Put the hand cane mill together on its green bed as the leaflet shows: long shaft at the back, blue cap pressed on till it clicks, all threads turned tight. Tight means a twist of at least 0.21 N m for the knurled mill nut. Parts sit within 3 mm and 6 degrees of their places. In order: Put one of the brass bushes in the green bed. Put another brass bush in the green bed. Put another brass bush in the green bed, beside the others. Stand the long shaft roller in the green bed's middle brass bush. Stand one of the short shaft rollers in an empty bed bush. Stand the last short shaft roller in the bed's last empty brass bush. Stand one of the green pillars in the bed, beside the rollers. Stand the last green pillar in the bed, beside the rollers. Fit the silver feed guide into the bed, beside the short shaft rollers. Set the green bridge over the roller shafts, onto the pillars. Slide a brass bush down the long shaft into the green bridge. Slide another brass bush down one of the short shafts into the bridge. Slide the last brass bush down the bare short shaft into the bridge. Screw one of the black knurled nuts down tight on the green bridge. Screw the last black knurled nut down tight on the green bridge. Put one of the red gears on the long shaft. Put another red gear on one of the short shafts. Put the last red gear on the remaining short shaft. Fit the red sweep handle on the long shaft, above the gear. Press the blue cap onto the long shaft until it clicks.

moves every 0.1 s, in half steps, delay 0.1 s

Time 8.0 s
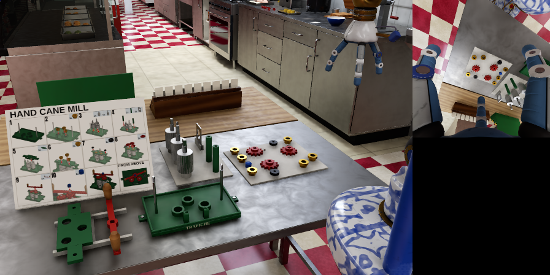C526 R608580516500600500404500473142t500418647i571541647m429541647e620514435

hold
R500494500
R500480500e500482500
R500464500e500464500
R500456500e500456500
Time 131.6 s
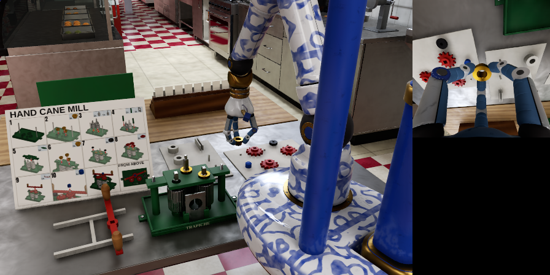C526 R523635518501600501406500534027t500480646i519511646m481511646e546512470

R417466411497496499500
R417466411
R419464413498496501500
R419464413498496501500
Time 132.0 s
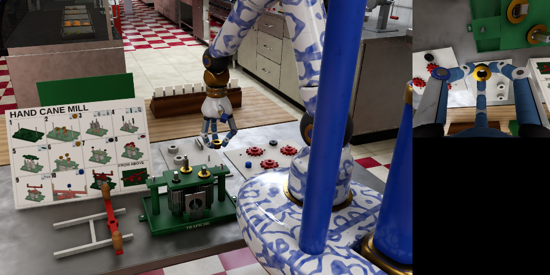C526 R505627498501600500405501531027t500480646i519511646m481511646e545508458

R419466413498496501500
R419468413498496501500
R421476416497496499500
R435498430
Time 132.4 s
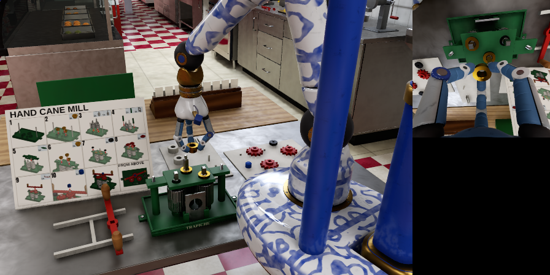C526 R490621481501600500404501528027t500480646i519511646m481511646e545507450

R452522448498498501500
R471538469
R485542486
R495528496
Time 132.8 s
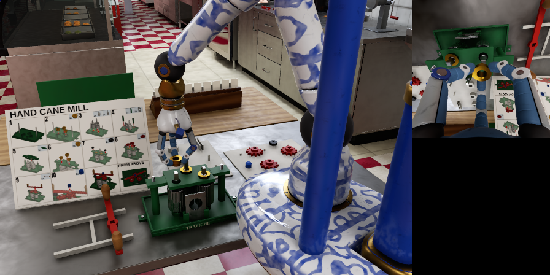C526 R479626469502600500404502527027t500480646i519511646m482511646e537509450

hold
Rt500514493i481491490m518489490
Rt500511495i485493493m514491493
R500500500
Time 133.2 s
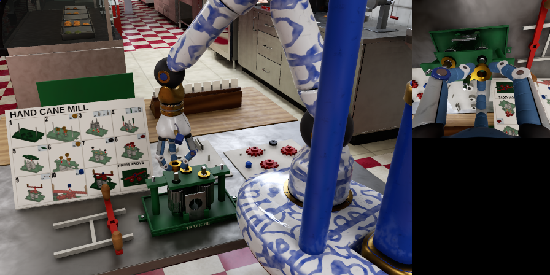C526 R479628469501600499404501527027t500480646i519512646m481511646e535510451

R500506500i485492493m515492493
R502512499501500502500
R500518500
R500522500
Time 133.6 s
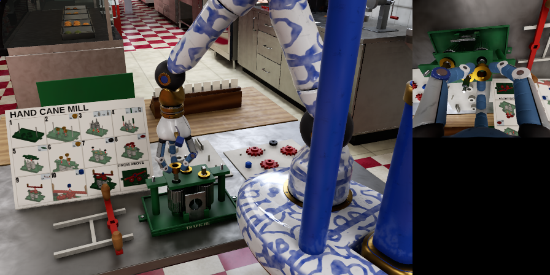C526 R479630469500600500404500527027t500480646i519512646m481511646e534510451

R502524499506500501500
R501524497509500503500
R501518497509500503500t500513494i483490491m518490491
R501514497509500503500t500515493i481489490m520489489
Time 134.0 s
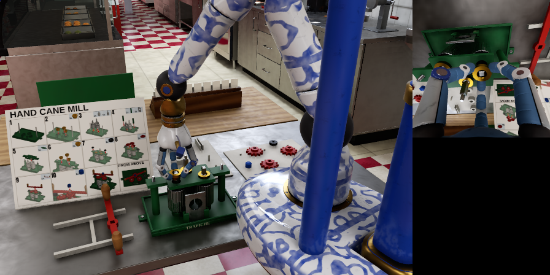C526 R479636469499600504404498527027t500480646i519512646m481511646e531512451

R500508500t500513494i483490491m518490490
R502504499t500511495i485492493m515492492
R501502497
R501502497
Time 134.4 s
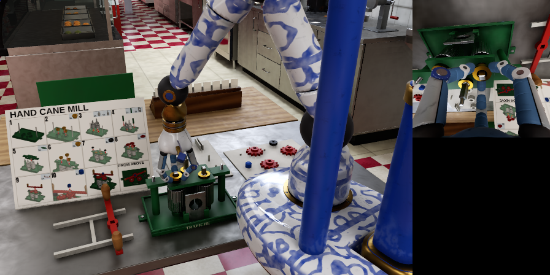C526 R479637468498600508404496527027t500480646i520511646m481511646e530512450

R501504497497500499500
R500506500496500498500
R501506504492500496500
R499506506488500496500
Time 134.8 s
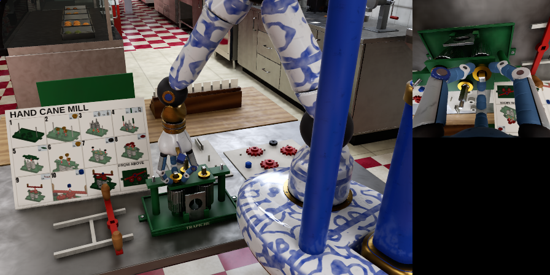C526 R479638468499600505404498527027t500480646i519512646m481511646e529512450

R498504504
R498502501497500499500
R500502500t500513494i482491491m517490491
Rt500515493i480490490m519489490
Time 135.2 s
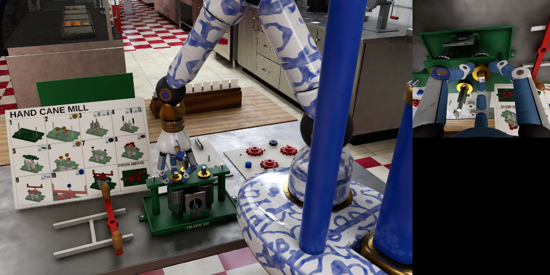C526 R479639469501600500404500527027t500479646i520511646m481511646e528514453

Rt500517492i478489488m521488488
R500500500
hold
Rt500516492
hold
Rt500514493i481490490m518489490
Rt500506498i492496497m508495497
Rt500499500i500500501m500501500
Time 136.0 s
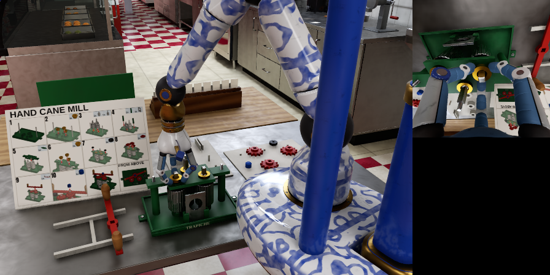C526 R479639469501600500404500527027t500480646i519511646m481511646e528514453

R500502500t500499500i501501500m499501500
Rt500499500i501501500m499501500
Rt500499500i502501500m499501500
Rt500495500i504502500m496502500
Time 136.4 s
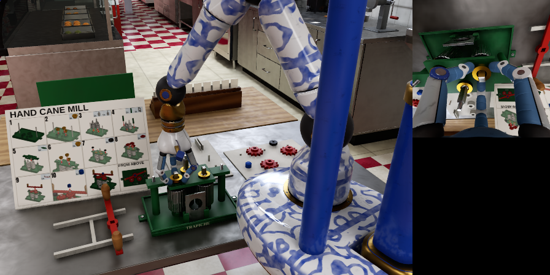C526 R479639469500600500404500527031t500478646i521512646m480512646e528514453

Rt500493500i506503500m495503500
Rt500492501i507504501m494504501
Rt500494501i506504501m495503501
R501500502t500495500i505503501m495503501
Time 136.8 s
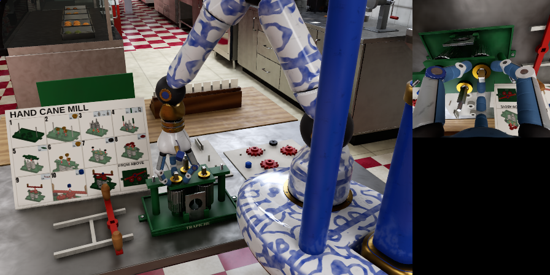C526 R479639469501600500404500527040t500472646i525514645m476514646e528514453

R501484502t500497500m497502501
R500464500t500503499i498499500m502498499
R504442502500498500500t500512497i487492496m514492495
R509428506500496500500t500500501i500500501m501499500
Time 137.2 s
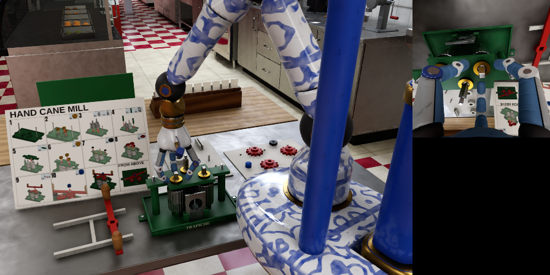C526 R479635469500600500404500527048t500468646i528517646m473516647e531512452

R522434514500492500500t500500501i498499500m501499500
R539450525499488498500t500496502i504502502m494503503
R560478539499484498500m497502501
R578504551499482498500t500499500
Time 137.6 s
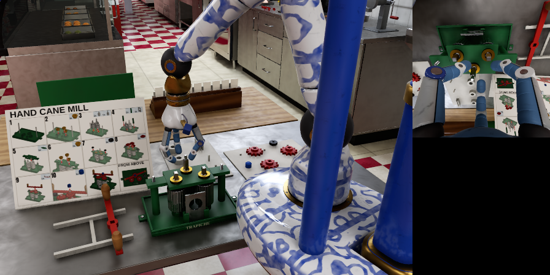C526 R484621472500600500402500521039t500472646i524514646m477513646e543507449

R588526558499480498500
R592540561500478500500
R593546562502476499500
R595546561502476499500
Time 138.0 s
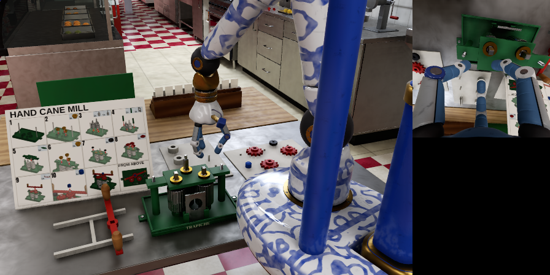C526 R502626485500600500400500505042t500471647i525514647m475515646e549506451

R593546562502476499500
R596546563502478499500
R596546563502478499500
R594546564502476499500
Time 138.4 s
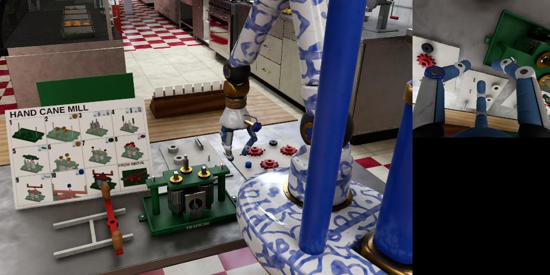C526 R523636498500600500401499487043t500471646i525514647m475515646e551507460

R593546562501476497500
R593546562502478499500
R591552559502478499500
R582558553502478499500
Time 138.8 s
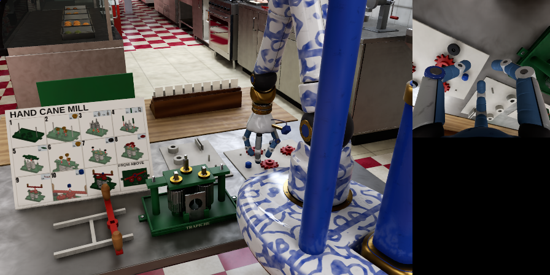C526 R544647512499600499405499470043t500471646i525514647m475515646e555513475

R556558539502484499500
R529552521503490498500
R510534508
R504514502502498499500
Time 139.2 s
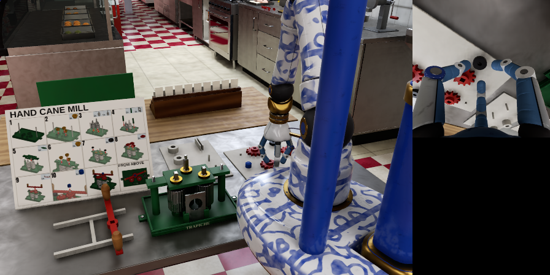C526 R556659521500600499409499458043t500471646i525514647m475515646e562521490

hold
hold
R496512501
R496524501t500503500i497499500m502499500
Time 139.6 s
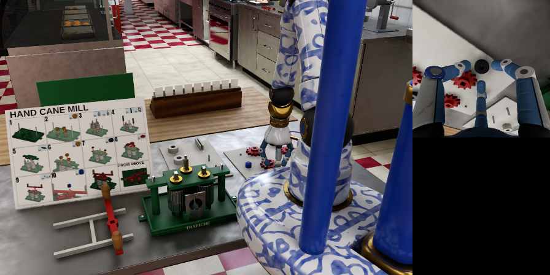C526 R557661521500600500410500457043t500471646i525514647m475515646e562522491

R498528501t500508500i492496500m507496500
R500524500t500512500i489494500m510494500
R500514500t500508500i493496500m507496500
Rt500506498i492495496m508495497
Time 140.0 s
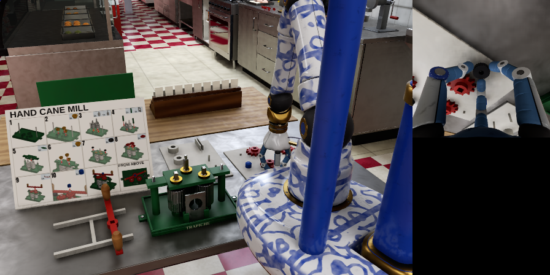C526 R556666521500600500410500457029t500478647i519511647m480512647e561526495

Rt500514492i480489488m518489489
Rt500523487i471483479m529484480
Rt500523486i470483478m529484479
Rt500522487m529486480
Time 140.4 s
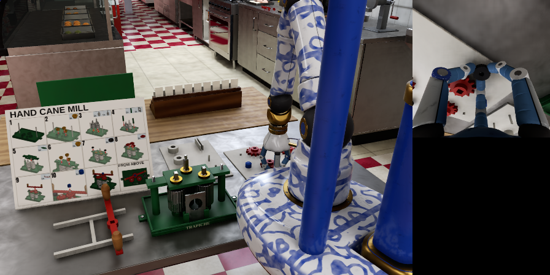C526 R556667521500600500410500457024t500481646i517511646m482509646e560527496

R500496500t500522488i471482479m529486481
R498480501
R493462497500496500500
R474458486500480500500
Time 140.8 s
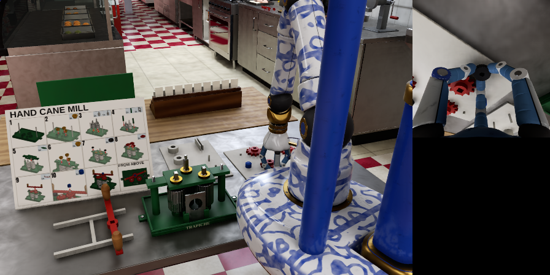C526 R556665521500600500410500457023t500481645i517511646m482509645e561525494

R447462478500460500500
R416466473500444500500
R393468471499434498500
R384468475497428499500i471481479m529487481e454488468
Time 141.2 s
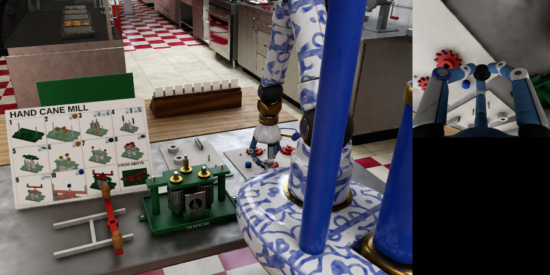C526 R545656517500600501425501434023t500481645i517511646m482509645e556519486

R383468481498428501500e461492475
R382470484499428503500
R382470484498428501500
R384470482500428500500
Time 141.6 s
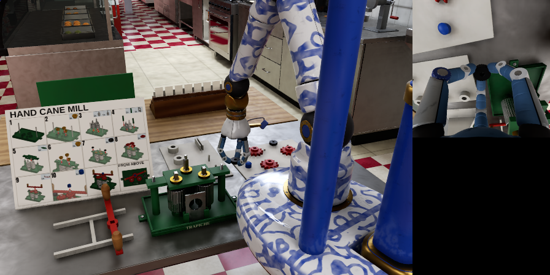C526 R522650512501600501464501407023t500481645i517511646m482510645e547517480

R383468478501428502500
R385468470499428503500
R391468461498428501500
R396468447498428501500
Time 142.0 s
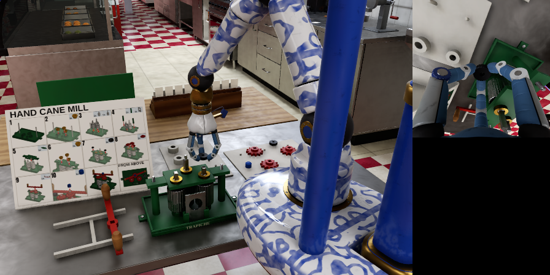C526 R493642506500600501527501404023t500481645i518511646m483510645e540519479

R403468433498428501500
R418470418501428502500t500521489m529487481
R431472406501430502500
R447476401498432501500
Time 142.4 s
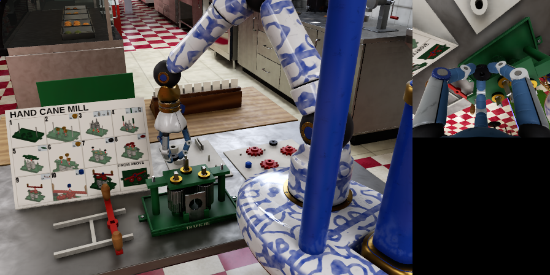C526 R472635492500600501574500433023t500481645i518510646m483510645e534521478

R461482403498438501500
R476496426498454501500
R489508452498472501500e485502489
R495508479498488501500
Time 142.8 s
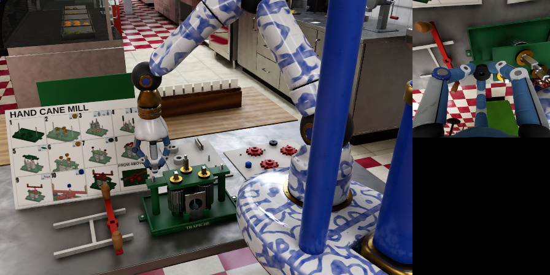C526 R464631473499600501595501469023t500481645i518510646m483510645e529521474

hold
hold
R500500500500500500500
Ri471482478m530488481
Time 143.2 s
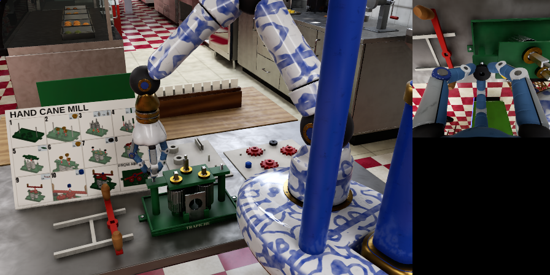C526 R463633469499600500597501478023t500481645i518510646m483510645e528521473

hold
R501504502502500499500
R498508501503500498500
R497510499
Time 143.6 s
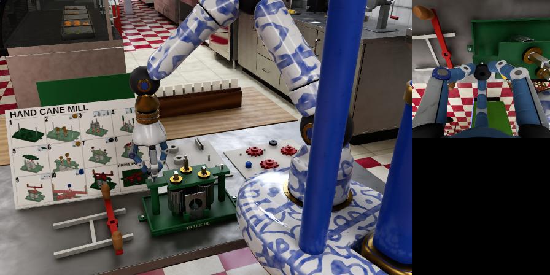C526 R463633469499600501598501478023t500481645i519510646m484511645e528521473

R500510500502500499500i468483478m527486482
R501510502
R500512500
R500500500
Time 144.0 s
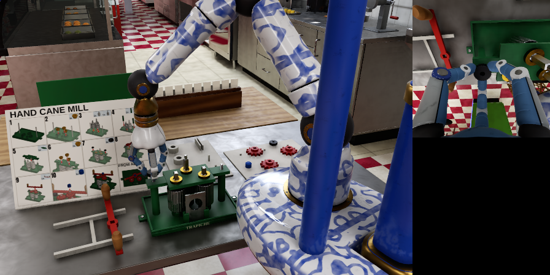C526 R462635469500600502598500478023t500481645i520509646m485511645e526522473

Ri467485478m525486484
hold
hold
hold
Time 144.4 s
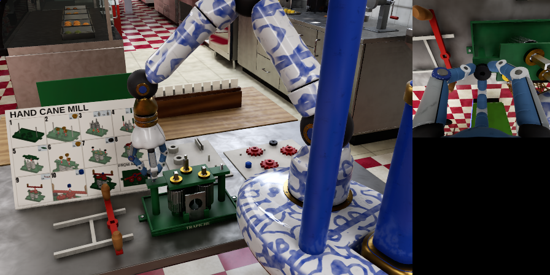C526 R462635469501600502598500478023t500481645i520509646m485511645e526522472

hold
R503496501
R503492501
R500492500t501521489i467485477m526485483
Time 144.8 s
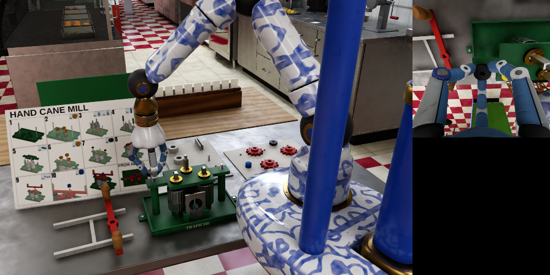C526 R462634469500600502598500478023t500481645i519510646m484511645e526522472

hold
hold
R500500500
hold
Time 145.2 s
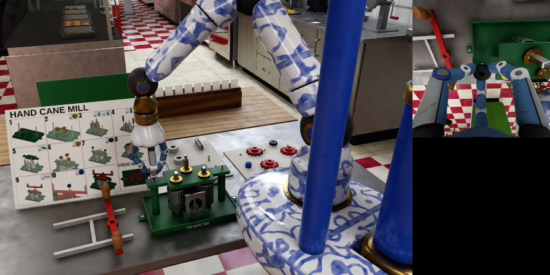C526 R462634469500600502598500478023t500481645i518511646m483509646e527521472

R500504500t501520489i468483477m528487481
R500506500501500497500t501515492i474486483m523491487
R500508500t501513494i476487485m521493489
R500508500500500500500t501513494
